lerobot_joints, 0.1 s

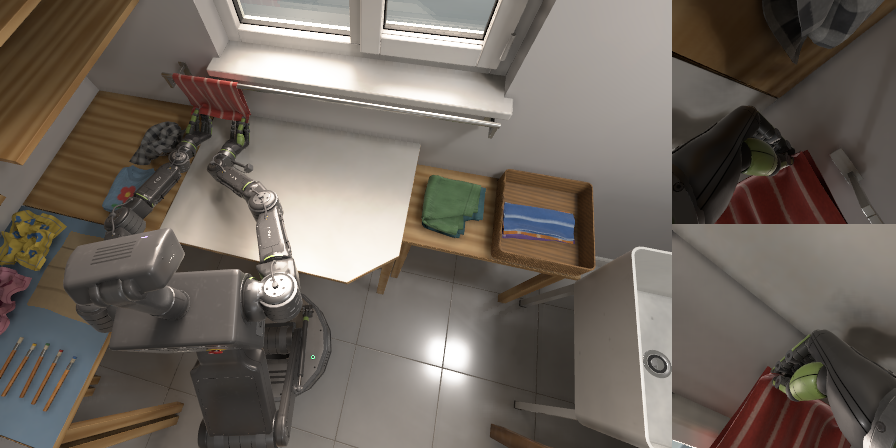R joints 72 -10 -94 37 -10 -64 -76, 746 -27 912, 83 -25 50, 48 -14 -87, 0, tips 17 40 125, 25 49 125, 4 47 125, -13 47 122, -28 49 109. L joints 66 20 -74 47 -37 -11 -73, 807 159 912, 84 -23 50, -48 13 87, 0, tips 12 -39 125, 20 -47 124, 4 -47 125, -13 -47 122, -27 -49 109. Torso joints 327. Base. Camera -115 -402 1887, 39 5 -92, -5 -100 -7
{"right_j1.pos": 71.8, "right_j2.pos": -9.5, "right_j3.pos": -94.3, "right_j4.pos": 36.8, "right_j5.pos": -9.6, "right_j6.pos": -64.3, "right_j7.pos": -76.5, "right_grip.pos": 0, "right_thumb_x.pos": 16.9, "right_thumb_y.pos": 40.5, "right_thumb_z.pos": 124.6, "right_index_x.pos": 24.6, "right_index_y.pos": 49.5, "right_index_z.pos": 125.5, "right_middle_x.pos": 4.1, "right_middle_y.pos": 46.5, "right_middle_z.pos": 125.3, "right_ring_x.pos": -12.8, "right_ring_y.pos": 47.0, "right_ring_z.pos": 121.7, "right_little_x.pos": -27.6, "right_little_y.pos": 48.9, "right_little_z.pos": 109.2, "left_j1.pos": 66.0, "left_j2.pos": 20.1, "left_j3.pos": -74.0, "left_j4.pos": 47.1, "left_j5.pos": -37.0, "left_j6.pos": -10.8, "left_j7.pos": -73.1, "left_grip.pos": 0, "left_thumb_x.pos": 12.2, "left_thumb_y.pos": -39.0, "left_thumb_z.pos": 125.3, "left_index_x.pos": 20.3, "left_index_y.pos": -47.0, "left_index_z.pos": 124.4, "left_middle_x.pos": 3.7, "left_middle_y.pos": -47.4, "left_middle_z.pos": 125.1, "left_ring_x.pos": -12.5, "left_ring_y.pos": -46.9, "left_ring_z.pos": 121.7, "left_little_x.pos": -27.5, "left_little_y.pos": -49.3, "left_little_z.pos": 109.4, "t1.pos": 326.9, "forward.pos": 0.0, "left.pos": 0.0, "turn_left.pos": 0.0}

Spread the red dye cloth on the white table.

{"right_j1.pos": 71.9, "right_j2.pos": -8.8, "right_j3.pos": -94.2, "right_j4.pos": 38.9, "right_j5.pos": -9.6, "right_j6.pos": -65.7, "right_j7.pos": -76.8, "right_grip.pos": 0, "right_thumb_x.pos": 17.7, "right_thumb_y.pos": 63.0, "right_thumb_z.pos": 114.6, "right_index_x.pos": 19.3, "right_index_y.pos": 36.9, "right_index_z.pos": 119.8, "right_middle_x.pos": 4.9, "right_middle_y.pos": 41.1, "right_middle_z.pos": 121.6, "right_ring_x.pos": -12.8, "right_ring_y.pos": 47.1, "right_ring_z.pos": 121.6, "right_little_x.pos": -27.5, "right_little_y.pos": 49.7, "right_little_z.pos": 109.2, "left_j1.pos": 66.5, "left_j2.pos": 21.4, "left_j3.pos": -75.7, "left_j4.pos": 49.3, "left_j5.pos": -35.0, "left_j6.pos": -12.0, "left_j7.pos": -73.5, "left_grip.pos": 1, "left_thumb_x.pos": 17.3, "left_thumb_y.pos": -64.8, "left_thumb_z.pos": 115.0, "left_index_x.pos": 19.2, "left_index_y.pos": -35.4, "left_index_z.pos": 119.3, "left_middle_x.pos": 4.7, "left_middle_y.pos": -41.6, "left_middle_z.pos": 122.1, "left_ring_x.pos": -12.5, "left_ring_y.pos": -47.1, "left_ring_z.pos": 121.6, "left_little_x.pos": -27.5, "left_little_y.pos": -49.5, "left_little_z.pos": 109.3, "t1.pos": 326.9, "forward.pos": 0.0, "left.pos": -0.1, "turn_left.pos": 0.0}
